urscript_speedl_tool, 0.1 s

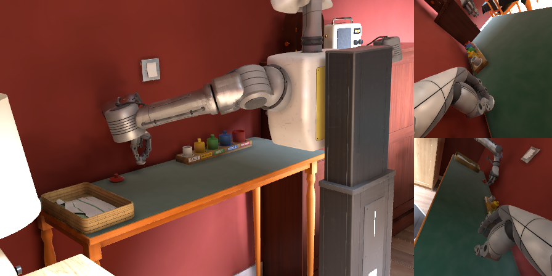R 292 449 2057, 0 100 0, -98 0 -21, 28, tips 15 28 134, 25 73 135, 7 73 135, -11 43 71. L -284 528 1851, -12 98 13, -74 0 -67, 7, tips 17 -39 134, 26 -61 135, 6 -64 135, -11 -46 61. Base. Camera 596, -1 24 97, 100 4 0

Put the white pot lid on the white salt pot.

speedl(in_tool([0.000, 0.000, 0.000, 0.00, 0.00, 0.00]), a=5) # right
rq_move(185) # right
set_thumb([0.000, 0.000, 0.000]) # right
set_index([0.000, 0.000, 0.000]) # right
set_middle([0.000, 0.000, 0.000]) # right
set_ring([0.000, 0.000, 0.000]) # right
speedl(in_tool([0.010, -0.162, -0.061, 0.00, 0.00, 0.00]), a=5) # left
rq_move(255) # left
set_thumb([0.000, 0.000, 0.000]) # left
set_index([0.000, 0.000, 0.000]) # left
set_middle([0.000, 0.000, 0.000]) # left
set_ring([0.000, 0.000, 0.000]) # left
set_base([0.000, 0.000, 0.00])
